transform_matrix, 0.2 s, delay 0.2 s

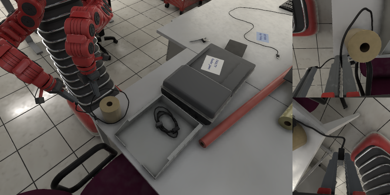R 398 -256 55, 19 36 -91, -82 -46 -35, 14. L 499 -175 135, 6 -1 -100, 99 9 6, 4. Camera 981 -352 730, -42 43 -80, 69 72 2
right matrix: 0.546 -0.816 0.191 0.398 -0.813 -0.461 0.356 -0.256 -0.203 -0.349 -0.915 0.055; gripper: 0.014
left matrix: -0.092 0.994 0.057 0.499 0.996 0.093 -0.007 -0.175 -0.012 0.056 -0.998 0.135; gripper: 0.004

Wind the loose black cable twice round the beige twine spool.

right matrix: 0.547 -0.815 0.190 0.398 -0.812 -0.462 0.356 -0.256 -0.202 -0.349 -0.915 0.055; gripper: 0.000
left matrix: -0.089 0.995 0.051 0.499 0.996 0.090 -0.003 -0.174 -0.008 0.051 -0.999 0.136; gripper: 0.000
